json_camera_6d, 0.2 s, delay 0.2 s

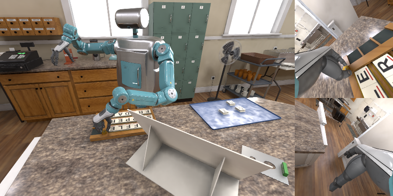R -577 -251 943, 0 88 48, -57 39 -72, 96, tips 15 -12 123, 21 106 124, 4 106 125. L -227 170 707, 1 88 48, 95 -16 27, 9, tips 19 -30 124, 17 -63 125, 6 -44 65. Base. Camera 542, -1 -88 -48
{"right": {"position": [-0.577, -0.251, 0.943], "rotation": [0.819, 0.270, -0.506, -0.574, 0.392, -0.719], "gripper": 0.096, "thumb": [0.015, -0.012, 0.123], "index": [0.021, 0.106, 0.124], "middle": [0.004, 0.106, 0.125]}, "left": {"position": [-0.227, 0.170, 0.707], "rotation": [-0.313, -0.451, 0.836, 0.950, -0.156, 0.272], "gripper": 0.009, "thumb": [0.019, -0.030, 0.124], "index": [0.017, -0.063, 0.125], "middle": [0.006, -0.044, 0.065]}, "base": [0.000, 0.000, 0.000]}

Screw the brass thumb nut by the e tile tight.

{"right": {"position": [-0.577, -0.251, 0.942], "rotation": [0.819, 0.270, -0.506, -0.573, 0.392, -0.719], "gripper": 0.096, "thumb": [0.015, -0.012, 0.123], "index": [0.021, 0.106, 0.124], "middle": [0.004, 0.106, 0.125]}, "left": {"position": [-0.225, 0.172, 0.704], "rotation": [-0.570, -0.390, 0.723, 0.822, -0.279, 0.497], "gripper": 0.014, "thumb": [0.018, -0.025, 0.124], "index": [0.017, -0.067, 0.126], "middle": [0.006, -0.044, 0.066]}, "base": [0.000, 0.000, 0.000]}
